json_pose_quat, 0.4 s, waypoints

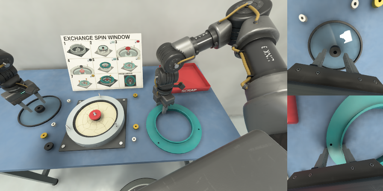R 433 -257 16, -2 1 -100, -100 -10 2, 45. L 669 322 43, 0 0 -100, -60 80 0, 54. Base. Camera 123 -31 527, 62 -26 -74, -39 -92 0
{"right": {"position": [0.433, -0.257, 0.016], "rotation": [0.004, 0.740, -0.672, -0.009], "gripper": 0.045}, "left": {"position": [0.669, 0.322, 0.043], "rotation": [0.000, 0.317, -0.948, 0.002], "gripper": 0.054}, "base": [0.000, 0.000, 0.000]}

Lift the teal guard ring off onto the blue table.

{"right": {"position": [0.433, -0.257, 0.014], "rotation": [-0.003, 0.740, -0.672, -0.003], "gripper": 0.034}}
